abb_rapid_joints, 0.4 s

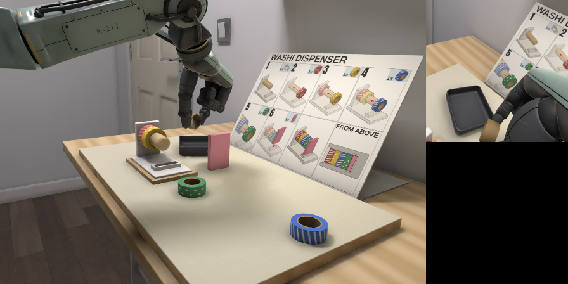R joints 17 4 104 28 -80 -22, 566 -16 122, -6 25 -97, 98 21 -1, 16, tips 19 31 149, 21 78 150, 8 53 77, -13 50 68. Torso joints 764. Camera 164 -592 263, 59 76 -27, 79 -61 3
MoveAbsJ [16.9,3.6,103.5,28.4,-80.0,-22.3], vmax, fine, tool0;
g_MoveTo 15.5;
Set_thumb [19.5,31.0,148.8];
Set_index [21.2,78.1,150.3];
Set_middle [8.4,53.2,76.6];
Set_ring [-13.3,50.5,68.4];
Set_torso [764.3];

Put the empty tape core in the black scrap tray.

MoveAbsJ [8.4,13.0,87.3,31.3,-75.9,-29.6], vmax, fine, tool0;
g_MoveTo 0.5;
Set_thumb [20.8,44.8,145.7];
Set_index [22.8,65.5,147.1];
Set_middle [8.4,53.4,76.4];
Set_ring [-13.3,52.1,67.7];
